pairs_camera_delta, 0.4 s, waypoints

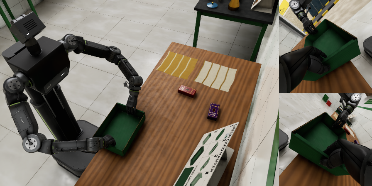R -185 309 1354, 7 66 75, 53 -66 53, 5, tips 12 28 104, 18 45 106, 3 47 104, -10 48 102, -24 49 92. L -56 108 1519, 7 66 75, 35 -72 60, 18, tips 13 -33 104, 17 -76 107, 4 -51 106, -11 -62 102, -23 -64 91. Base. Camera 2075, -7 -66 -75

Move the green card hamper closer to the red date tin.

R: position x=+0 y=-2 z=-2 rotation rx=+0.1 ry=+0.0 rz=+0.1 grip=-5 thumb thumb_x=+2 thumb_y=+18 thumb_z=-7 index index_x=-1 index_y=-10 index_z=-4 middle middle_x=+0 middle_y=-3 middle_z=-1 ring ring_x=+0 ring_y=-3 ring_z=-1 little little_x=+0 little_y=-1 little_z=+0 | L: position x=+0 y=-2 z=-2 rotation rx=+0.0 ry=-0.1 rz=+0.0 grip=-15 thumb thumb_x=+2 thumb_y=-13 thumb_z=-6 index index_x=+0 index_y=+1 index_z=+0 middle middle_x=+0 middle_y=+9 middle_z=-3 ring ring_x=+0 ring_y=-1 ring_z=+0 little little_x=+0 little_y=+0 little_z=+0
